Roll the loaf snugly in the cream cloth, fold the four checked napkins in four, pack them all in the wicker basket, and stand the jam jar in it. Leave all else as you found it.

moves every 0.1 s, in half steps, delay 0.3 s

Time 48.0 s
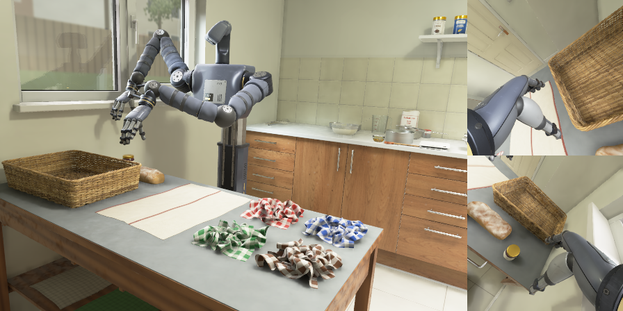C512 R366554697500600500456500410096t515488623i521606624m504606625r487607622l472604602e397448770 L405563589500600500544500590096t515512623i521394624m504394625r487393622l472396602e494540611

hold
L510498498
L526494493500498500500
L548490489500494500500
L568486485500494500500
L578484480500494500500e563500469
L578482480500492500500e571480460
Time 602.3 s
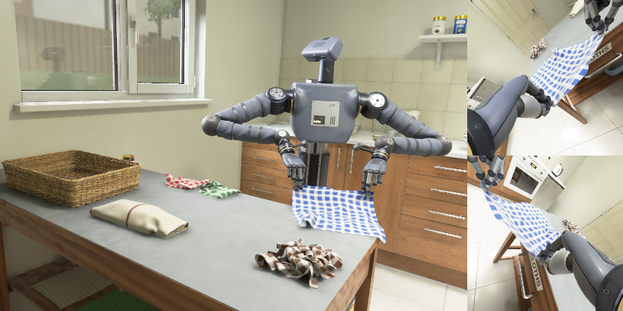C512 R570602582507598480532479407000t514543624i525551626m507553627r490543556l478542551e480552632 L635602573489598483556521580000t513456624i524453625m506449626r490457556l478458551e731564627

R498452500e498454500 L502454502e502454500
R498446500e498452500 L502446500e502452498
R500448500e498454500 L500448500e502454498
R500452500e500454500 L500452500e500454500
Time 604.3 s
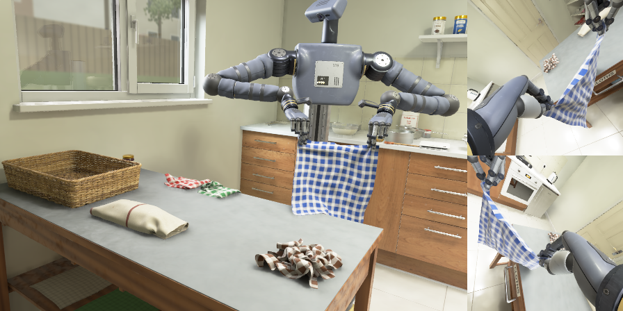C512 R571556582507598480532479408000t514543624i525551626m507553627r490543556l478542551e480507632 L635556573488598483556521580000t513456624i524453625m506449626r490457556l478458551e731518627

R500458500e500458500 L500460500e500456502
R500462500e500458502 L500462500e500456502
R498470500e500462502 L502470500e500462504
R500480500e500474500 L502478500e500474504
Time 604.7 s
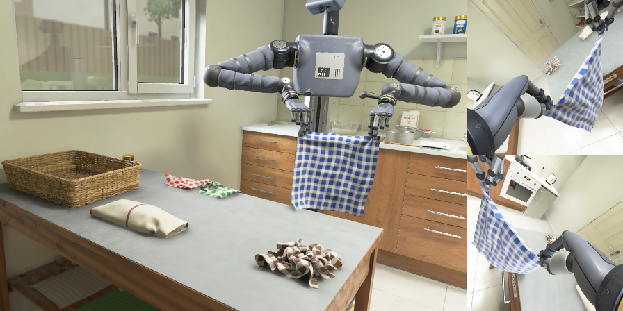C512 R571547582507598480532479408000t514543624i525551626m507553627r490543556l478542551e480498632 L635547573489598483556521580000t513456624i524453625m506449626r490457556l478458551e731509627

R500488500 L500488500e502488502
L500496500
hold
hold
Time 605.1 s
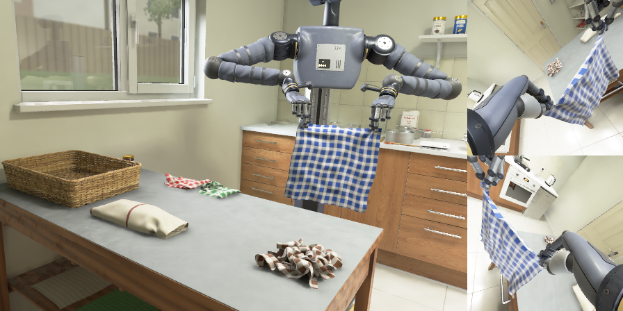C512 R570541582507598480532479408000t514543624i525551626m507553627r490543556l478542551e480490632 L635540573488598483556521580000t513456624i524453625m506449626r490457556l478458551e731502627

hold
hold
hold
hold
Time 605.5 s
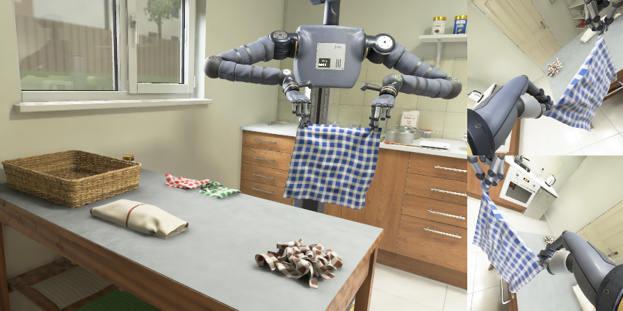C512 R571540582507598480532479407000t514543624i525551626m507553627r490543556l478542551e480490632 L635540573489598483556521580000t513456624i524453625m506449626r490457556l478458551e731501627

hold
hold
hold
hold
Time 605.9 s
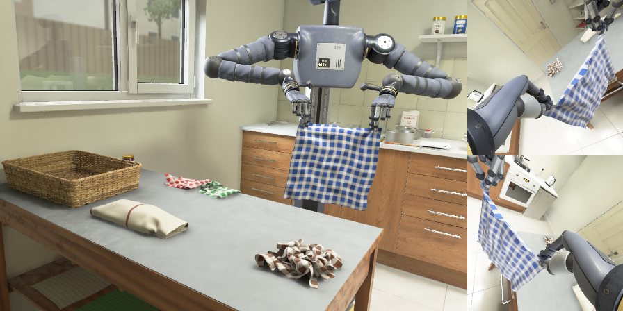C512 R571540582507598480532479408000t514543624i525551626m507553627r490543556l478542551e480490632 L635540573489598483556521580000t513456624i524453625m506449626r490457556l478458551e731501627

hold
hold
hold
hold
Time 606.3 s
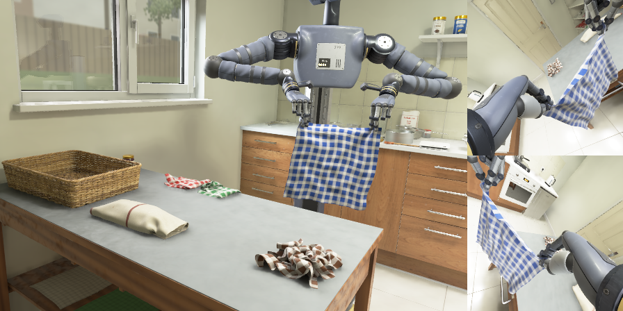C512 R571540582507598480532479408000t514543624i525551626m507553627r490543556l478542551e480489632 L635540573489598483556521580000t513456624i524453625m506449626r490457556l478458551e731501627

hold
hold
hold
hold
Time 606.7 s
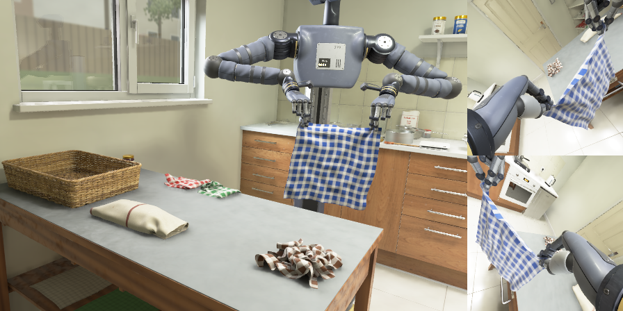C512 R571540582507598480532479408000t514543624i525551626m507553627r490543556l478542551e480489632 L635540573489598483556521580000t513456624i524453625m506449626r490457556l478458551e731501627

hold
hold
hold
hold
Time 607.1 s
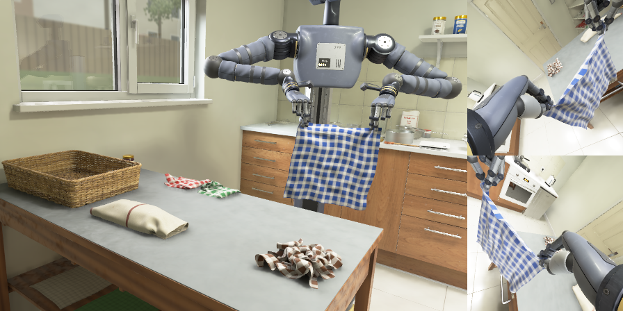C512 R571540582507598480532479408000t514543624i525551626m507553627r490543556l478542551e480489632 L635540573489598483556521580000t513456624i524453625m506449626r490457556l478458551e731501627

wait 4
B500500497
B500500488
B500500473
R496500502 L498500500 B500500458
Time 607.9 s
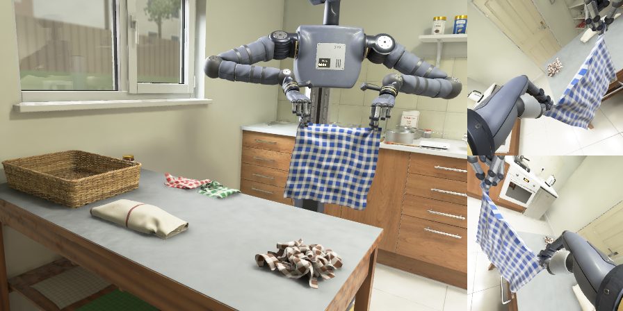C512 R571540582507598480532479408000t514543624i525551626m507553627r490543556l478542551e480489632 L635540573489598483556521580000t513456624i524453625m506449626r490457556l478458551e731501627

B500500445
B500500436
B500500430
L498498500 B500500429
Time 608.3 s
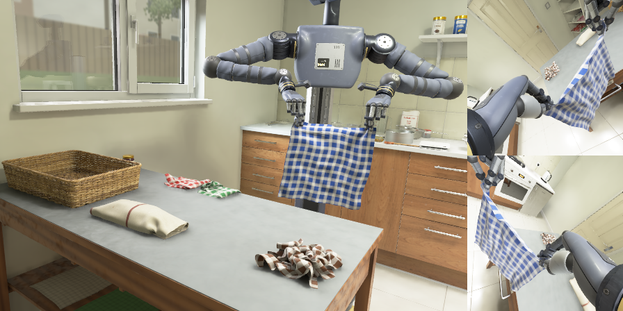C512 R564540585505598480525479405000t515543624i525551626m507553627r490543556l478542551e478489642 L628540571487598484562521576000t513456624i524453625m506449626r490457556l478458551e727501619

B500500431
L502500500 B500500436
B500500444
B500500457
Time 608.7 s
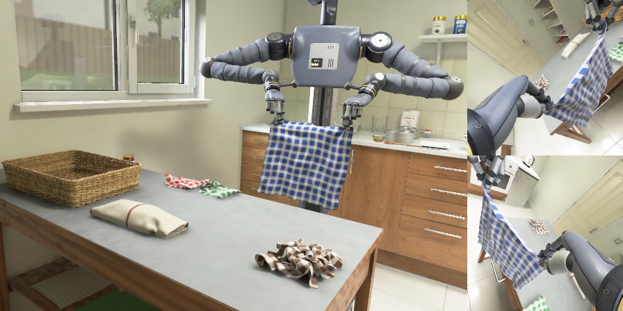C512 R546540596501598479506479402000t516543624i525552626m507553627r490543556l478542551e473489669 L605540570484598487576521562000t513456624i524453625m506449626r490457556l478458551e713502596

B500500471
L504500500 B500500487
R502500498 L506500498
hold
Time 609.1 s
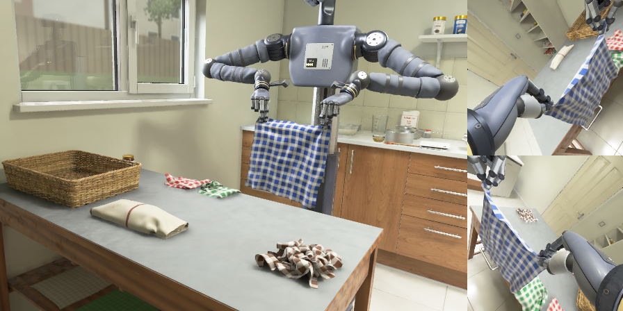C512 R533540608498598479489479403000t516542624i525552626m507553627r490543556l478542551e474489693 L587540572482598489585521548000t513456624i524453625m506449626r490457556l478458551e698502580

hold
hold
hold
hold
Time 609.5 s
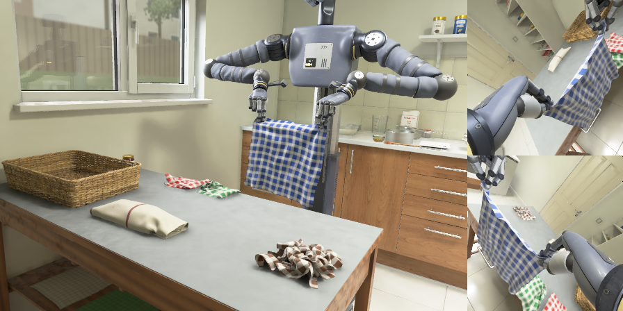C512 R532540609497598479487479403000t516542624i525552626m507553627r490543556l478542551e474489696 L586540572482598490586521546000t513456624i524453625m506449626r490457556l478458551e696501578

R500500500
hold
hold
hold
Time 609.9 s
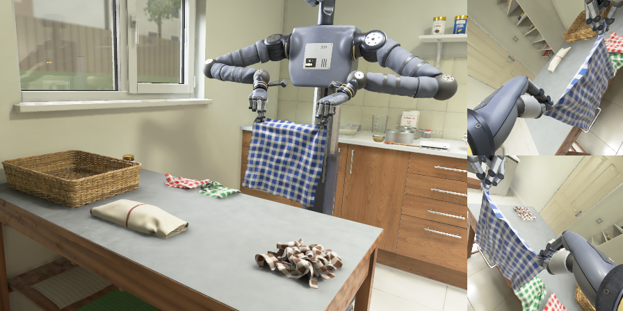C512 R532540609497598479487479403000t516542624i525552626m507553627r490543556l478542551e474489695 L586540572482598490586521547000t513456624i524453625m506449626r490457556l478458551e696501578

hold
hold
hold
hold
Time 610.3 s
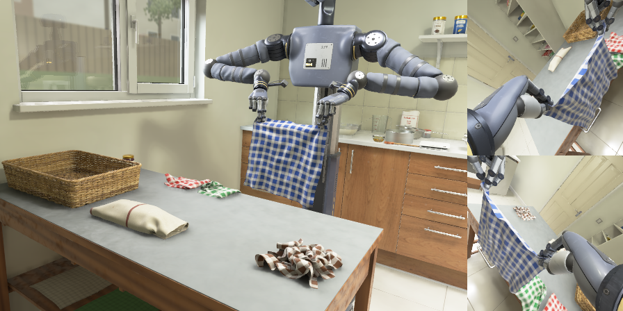C512 R532540609497598479487479403000t516542624i525552626m507553627r490543556l478542551e474489695 L586540572482598490586521547000t513456624i524453625m506449626r490457556l478458551e696501578

L500500500
hold
hold
hold
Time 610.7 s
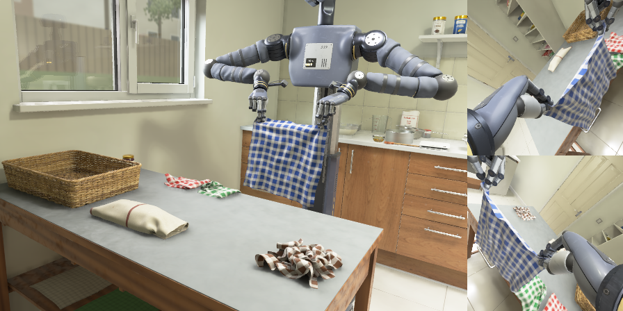C512 R532540609497598479487479403000t516542624i525552626m507553627r490543556l478542551e474489695 L586540572482598490586521547000t513456624i524453625m506449626r490457556l478458551e696501578

hold
hold
hold
hold
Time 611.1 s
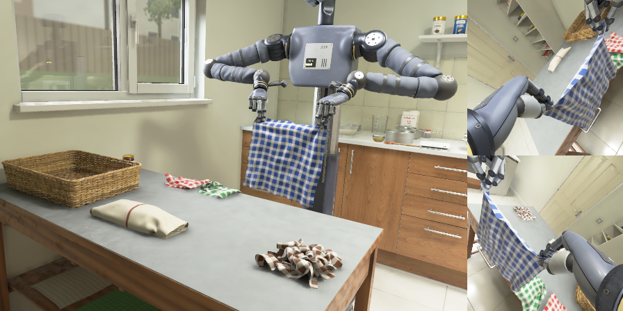C512 R532540609497598479487479403000t516542624i525552626m507553627r490543556l478542551e474489695 L585540572482598490586521547000t513456624i524453625m506449626r490457556l478458551e696501578

hold
hold
hold
R502500500 L502496500
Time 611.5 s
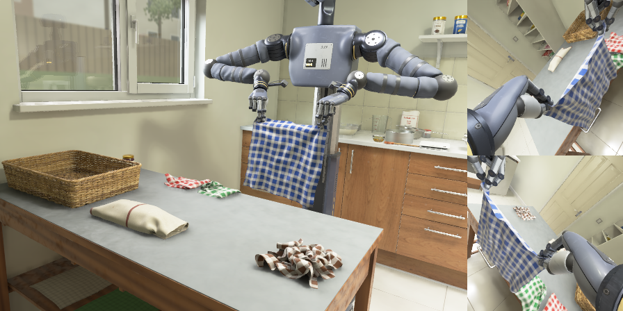C512 R532540609497598479487479403000t516542624i525552626m507553627r490543556l478542551e474489695 L585540572482598490586521546000t513456624i524453625m506449626r490457556l478458551e696501578

R504500500 L504492498
R506500498 L506488498
R508500498 L508486498
R508500498 L508484498
R508500498 L508484498
